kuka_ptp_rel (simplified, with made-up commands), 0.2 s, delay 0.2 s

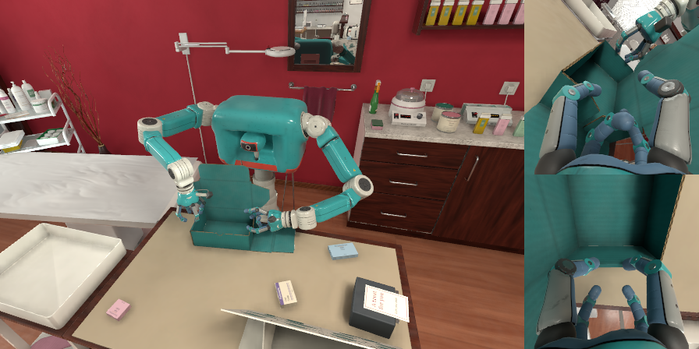R joints 93 40 -85 84 -81 78 -84, 508 -120 102, 0 2 -100, 82 -57 -1, 50, tips 0 -31 123, 29 0 122, 0 32 123, -32 0 123. L joints 30 46 -36 100 -58 43 -71, 464 108 88, 17 -96 -20, 4 -20 98, 23, tips 0 54 123, 28 0 122, 0 17 79, -24 0 120. Torso joints 396. Base. Camera 1163 422 817, -78 -29 -56, -32 95 -4

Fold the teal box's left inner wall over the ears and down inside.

R: PTP_REL {A1 0.01, A2 0.03, A3 0.00, A4 0.07, A5 -0.01, A6 -0.01, A7 0.04}
R: SET_index({index_x 1.8, index_y 0.0, index_z 0.1})
L: PTP_REL {A1 -0.19, A2 1.75, A3 1.11, A4 1.45, A5 0.80, A6 0.47, A7 0.94}
L: GRIP(23.5)
